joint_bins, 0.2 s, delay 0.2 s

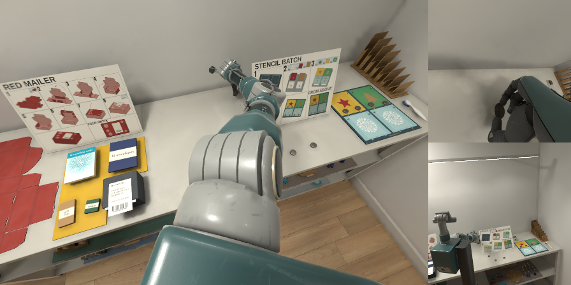R joints -24 61 32 44 27 -64 64, 107 -832 28, -19 6 -98, -33 -94 1, 12, tips 17 27 107, 18 64 108, 7 44 69, -10 40 61, -21 40 55. Torso joints 765. Base. Head -77 57. Camera 67 -76 673, 13 -53 -84, -97 -23 0

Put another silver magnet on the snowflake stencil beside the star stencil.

124 123 129 167 122 99 146 0 128 128 128 128 128 128 128 128 128 128 128 128 128 128 127 128 128 128 128 128 128
